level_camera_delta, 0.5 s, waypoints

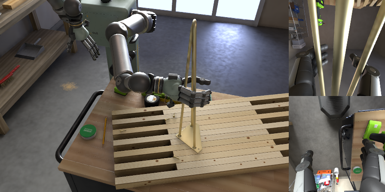R -315 709 1069, 0 100 0, 96 0 -29, 126, tips 0 -75 145, 23 74 147, 0 74 147, -23 74 147. L 202 601 663, 98 0 -19, 19 0 98, 58, tips 0 44 145, 23 -32 146, 0 -32 147, -23 -32 147. Camera 906, -1 69 73, 100 1 0

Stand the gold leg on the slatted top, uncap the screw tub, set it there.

R500500500500500500500 L500500500500500500483t500491500i500509500m500509500r500509500
